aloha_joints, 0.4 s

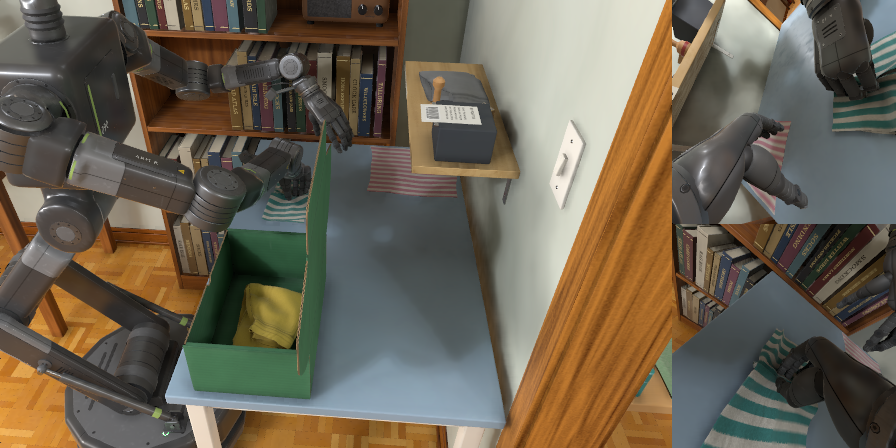R joints 65 -4 -93 65 76 -41 -17, 412 202 775, 0 1 -100, 11 99 1, 3, tips 16 43 121, 21 60 124, 4 63 124, -13 59 122, -27 60 109. L joints 25 47 -13 92 68 -67 -50, 516 353 863, 23 12 -96, -59 81 -4, 96, tips 15 12 123, 21 -104 125, 4 -106 125, -13 -107 122, -28 -104 102. Torso joints 310. Base. Camera 526 -984 1623, 1 78 -62, 100 0 1
[0.433, 0.817, -0.226, 1.603, 1.183, -1.166, -0.868, 1.00, 0.015, 0.012, 0.123, 0.021, -0.104, 0.125, 0.004, -0.106, 0.125, -0.013, -0.107, 0.122, -0.028, -0.104, 0.102, 1.127, -0.064, -1.626, 1.142, 1.325, -0.721, -0.289, 0.03, 0.016, 0.043, 0.121, 0.021, 0.060, 0.124, 0.004, 0.063, 0.124, -0.013, 0.059, 0.122, -0.027, 0.060, 0.109, 0.310, 0.000, 0.000, 0.000]

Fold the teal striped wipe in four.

[0.433, 0.817, -0.226, 1.604, 1.182, -1.166, -0.867, 1.00, 0.015, 0.013, 0.122, 0.021, -0.106, 0.125, 0.004, -0.107, 0.125, -0.013, -0.106, 0.122, -0.028, -0.104, 0.102, 1.145, -0.060, -1.618, 1.165, 1.321, -0.740, -0.267, 0.00, 0.017, 0.050, 0.118, 0.020, 0.054, 0.122, 0.004, 0.060, 0.123, -0.013, 0.058, 0.122, -0.027, 0.060, 0.109, 0.310, 0.000, 0.000, 0.000]
